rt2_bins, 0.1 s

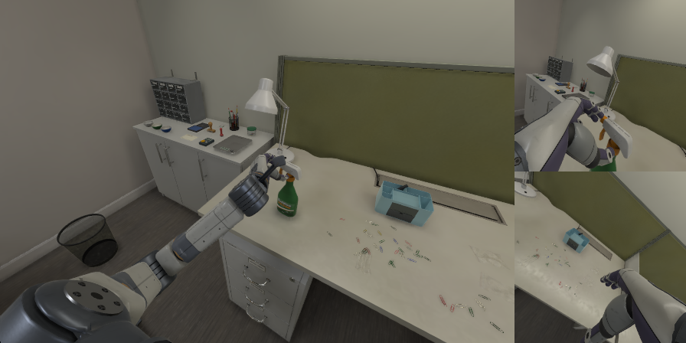R 450 -350 1086, 0 0 -100, 100 0 0, 96, tips 15 -12 123, 21 106 124, 4 106 125, -13 107 122, -28 104 102. L 614 259 980, 81 -29 -51, -48 -82 -30, 57, tips 15 -13 124, 23 -84 125, 6 -84 125, -10 -40 65, -21 -39 59. Base. Head 31 35. Camera 125 46 1338, 70 43 -57, 52 -85 0

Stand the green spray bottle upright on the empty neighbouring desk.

0 128 128 128 128 128 128 0 128 128 128 128 128 128 128 128 128 128 128 128 128 128 128 130 127 133 137 134 119 87 128 128 128 128 128 128 128 128 128 128 128 128 128 128 128 128 128 128 128 128
